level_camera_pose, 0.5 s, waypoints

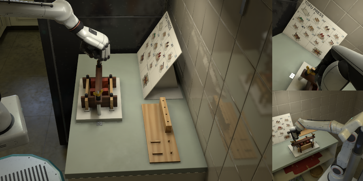R -151 794 1204, 0 100 0, 100 0 8, 0, tips 29 63 114, 23 75 179, 9 62 106, -14 57 94, -32 55 85. Base. Camera 950, 2 62 78, 100 -3 0
R462699551500600500600500508000t500500500i500500500m500500500r500500500l500500500 B500500500

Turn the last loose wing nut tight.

R461699551500600500600500507000i500498499m500500501
